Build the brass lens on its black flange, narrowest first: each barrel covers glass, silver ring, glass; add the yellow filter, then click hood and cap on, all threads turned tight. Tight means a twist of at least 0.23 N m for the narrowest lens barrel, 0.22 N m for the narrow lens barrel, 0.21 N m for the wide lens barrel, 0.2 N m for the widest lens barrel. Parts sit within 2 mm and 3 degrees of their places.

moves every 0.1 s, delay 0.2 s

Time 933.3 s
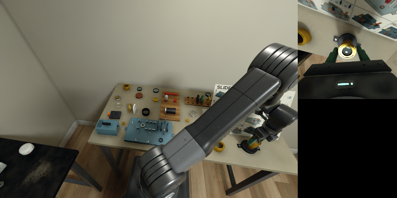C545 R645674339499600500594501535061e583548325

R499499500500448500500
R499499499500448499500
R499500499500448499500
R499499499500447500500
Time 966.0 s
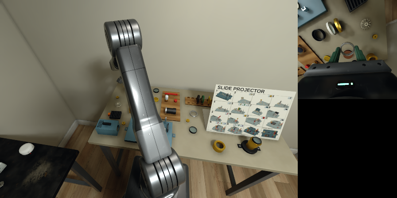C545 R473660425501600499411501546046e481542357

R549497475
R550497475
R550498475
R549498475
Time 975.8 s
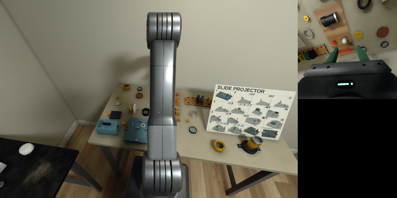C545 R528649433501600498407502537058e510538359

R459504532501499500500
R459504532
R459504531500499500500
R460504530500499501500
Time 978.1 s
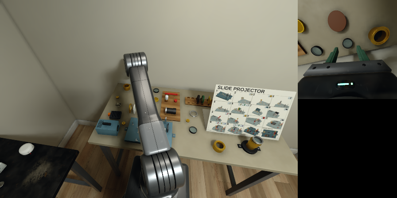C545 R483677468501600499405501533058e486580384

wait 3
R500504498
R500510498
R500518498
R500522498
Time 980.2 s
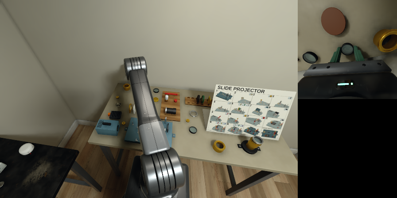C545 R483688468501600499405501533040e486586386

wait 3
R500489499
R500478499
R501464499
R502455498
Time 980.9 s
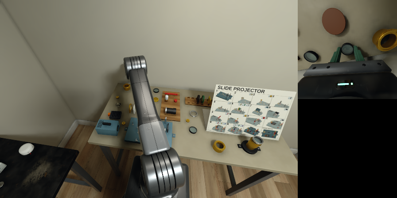C545 R483685468501600500405501533040e486585385

R506453495
R511459491
R519469485
R526477479
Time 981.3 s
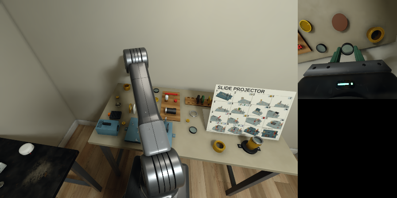C545 R484667467501600500405501533040e487574382

R534484473
R540489468499500500500
R541491466
R541491467
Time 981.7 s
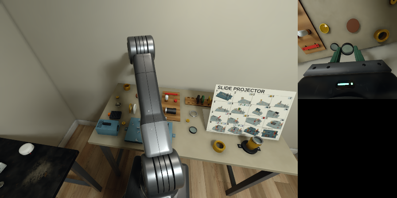C545 R497658457501600500405501533040e493559375

R542491467
R542492467
R541492467500500500500
R541492467
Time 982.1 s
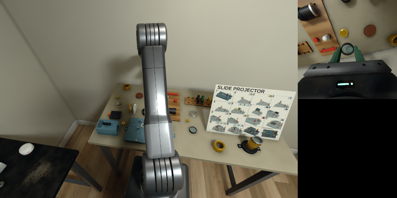C545 R515655442501600499405501533040e503546367

R541491466
R541491466
R541492467
R541492467
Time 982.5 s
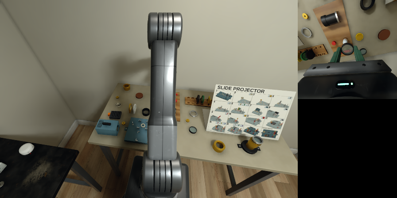C545 R533651428501600500405501532040e512537358

R541492467
R541492467
R541492467
R541491467
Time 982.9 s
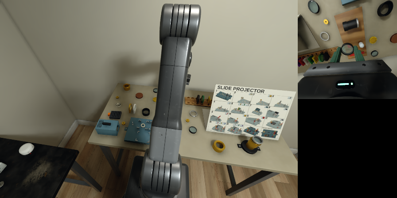C545 R551648413500600500405501532040e521531349

R541491467
R541492467
R540492467
R540492467
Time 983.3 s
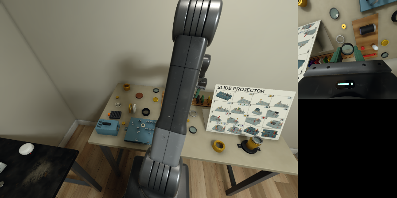C545 R570645399500600500405500532040e529526341

R540492467
R540492467
R541492467
R541491467
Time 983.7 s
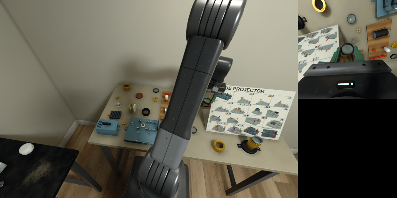C545 R588641384500600500405500532040e537524334

R540492467
R540492467
R540492467
R540492467
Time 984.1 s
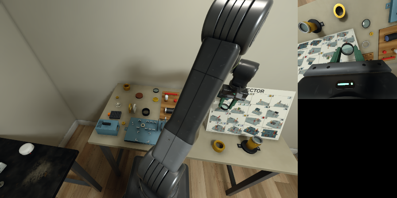C545 R606638370500600500405500532040e545524327

R540491467
R540491467
R539492468
R538493468
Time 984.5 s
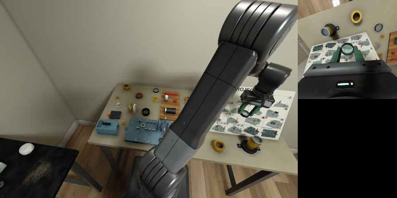C545 R625635355500600500405500533040e553525322

R534498472
R528506477
R519518484
R512528489
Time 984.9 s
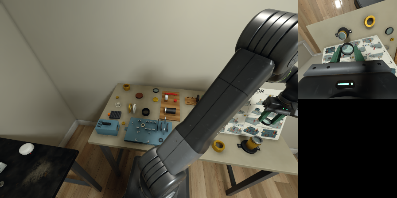C545 R641634342500600500405500533040e563529318

R505538495
R501543498
R499536500
R498524500
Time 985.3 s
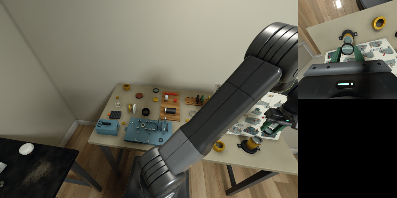C545 R646648338500600499405500533040e571535319

R498510500
R499502499
R499499499
hold
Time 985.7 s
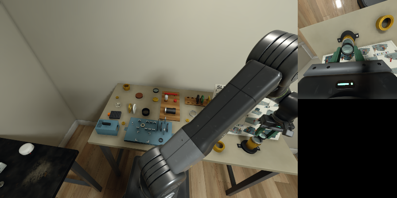C545 R646657338501600499405501533040e576539321

hold
hold
R498499500
R497499500
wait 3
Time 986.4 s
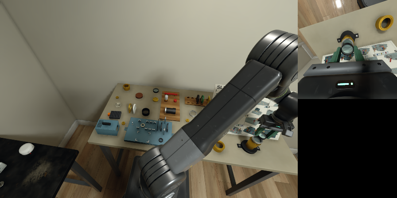C545 R645657338500600499405501533040e576539321

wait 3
R498505499
R498511499
R499514499
R500513499
R499510500
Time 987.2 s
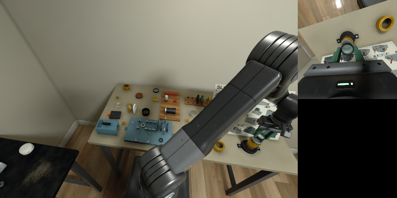C545 R645660338500600499405501533040e577540322

R499506500
hold
R499500499
hold
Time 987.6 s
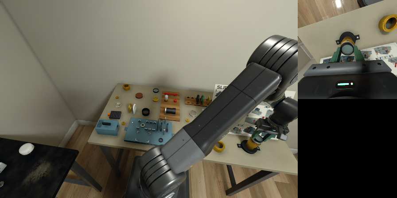C545 R645665338500600499405501533040e579543323

hold
R499499500500500500515
hold
hold
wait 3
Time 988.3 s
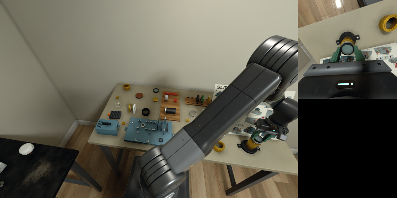C545 R645665338500600499405501533053e579543323

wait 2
R499490499500499500500
R499479499500497500500
R499464499500496499500
R498455500500496499522
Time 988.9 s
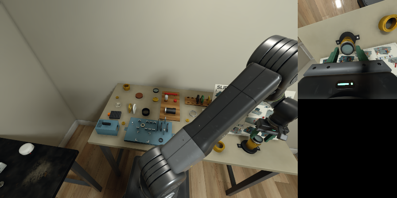C545 R645664338500600499405500532055e578542322

R494456503500496500500
R489463506500496501500
R481474512500495500500
R473485517500495500500
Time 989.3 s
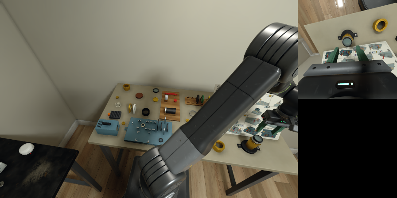C545 R644646339501600499403501526063e570534319

R465495523500496500500
R459501528500496500500
R456503530500495500500
R455503530500495500500
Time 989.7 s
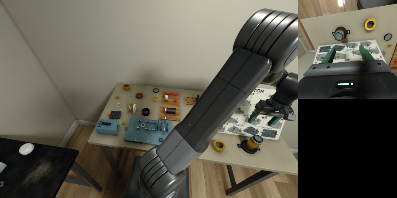C545 R633639347501600500402501519077e561528320

R455503529500496501500
R455504529500496501500
R456504529501495500500
R456504530501495500500
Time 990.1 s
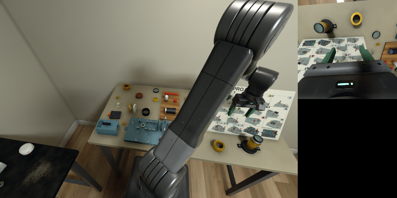C545 R614641360501600499401501512077e550525324

R455503529500496501500
R455503529500496501500
R456503529501495500500
R456504530501495500500
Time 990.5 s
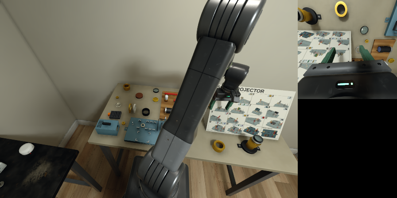C545 R595643374501600499400501505077e541523329

R456504530500495500500
R456504529500495501500
R456503529501496501500
R456503529501496500500
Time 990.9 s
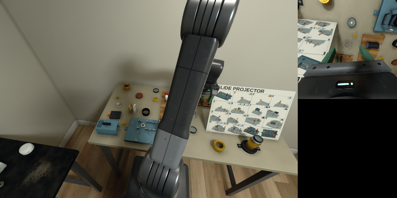C545 R576645387502600499400502498077e532523334

R455504529500496500500
R456504529500495501500
R456503529501495501500
R456503529501495500500
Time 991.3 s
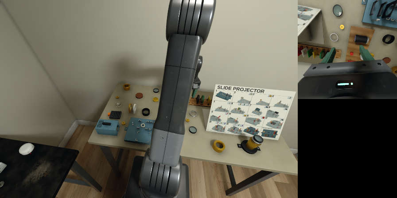C545 R556647401502600499400502491077e523525341

R456503529500495500500
R457504529500496501500
R457504529501496501500
R457504529501496500500
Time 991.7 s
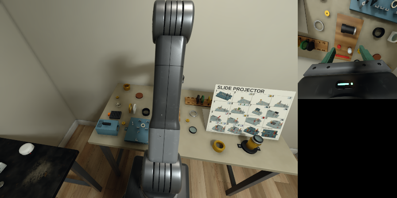C545 R537648414502600499401502483077e515529348

R456503529500495500500
R456504529500495501500
R457504529500495501500
R457503529501496500500
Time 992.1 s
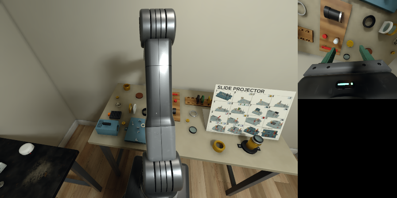C545 R517650428502600499403502477077e505535355

R457503529501496500500
R457504529500495501500
R458504529500495501500
R458504529501496500500
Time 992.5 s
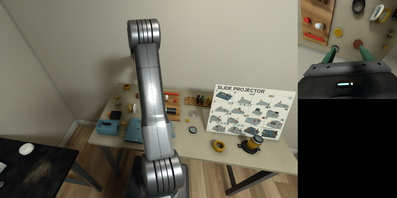C545 R498652441502600500405502470077e496544363

R457503529501496500500
R457503529500495501500
R458505529500495501500
R460507527501495500500
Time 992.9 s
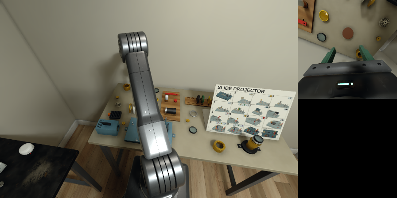C545 R479654455502600500407502464077e485556371

R467512522501495500500
R476519516501496501500
R485529510501496501500
R492535505500495500500
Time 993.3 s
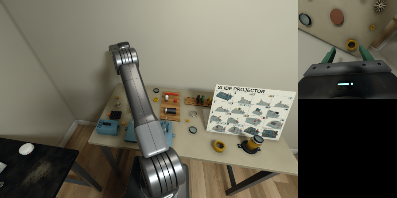C545 R461658467502600499410501456077e476575379

R497532502500496500500
R500523500501498501500
R501510498
R501502498
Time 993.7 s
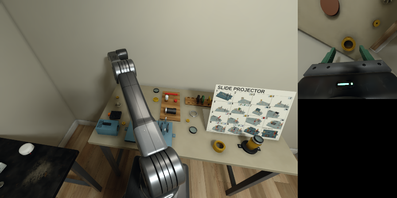C545 R457672470502600499413501451077e473589383

hold
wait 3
R502499499
R503498498
hold
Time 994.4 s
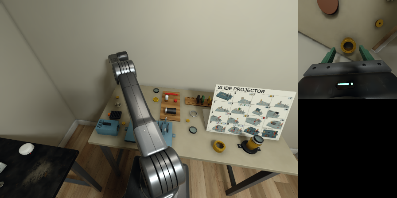C545 R456675470501600500413501450077e473590383

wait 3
R501499499
hold
hold
R498503500
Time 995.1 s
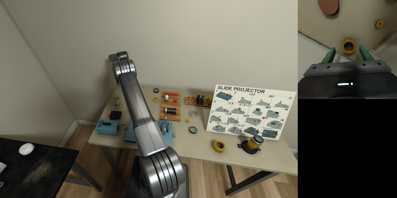C545 R457675470501600500413501450077e473589383

R495509500
R496517500
R499521499
R500519499
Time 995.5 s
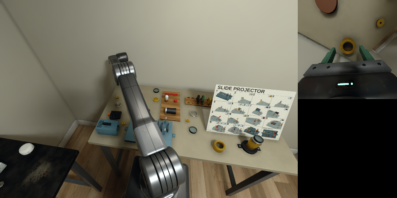C545 R456678471501600500413501450077e472591383

R500513499
R501506499
hold
hold
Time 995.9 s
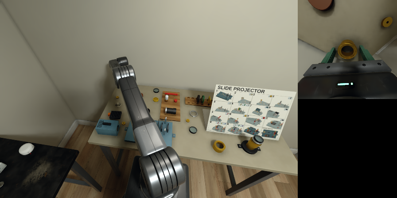C545 R455686471501600500413501450077e472597384

R501498499500500500460
R500498499500500500460
R500499499500500500460
R501499498
hold
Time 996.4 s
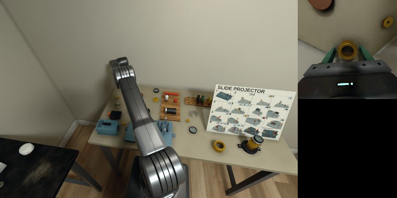C545 R455686471501600500413501450077e472597384

R501499499500500500460
R501499499500500500490
R501499499500500500490
R501499499500500500490
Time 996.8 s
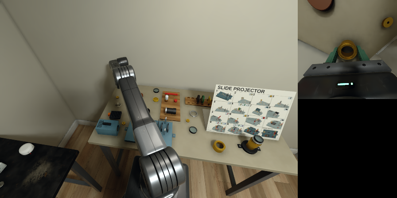C545 R455686471501600500413501450059e472598384

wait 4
R501489499500498500500
R501478498500497500500
R503466496501495500500
R507460494501494500500
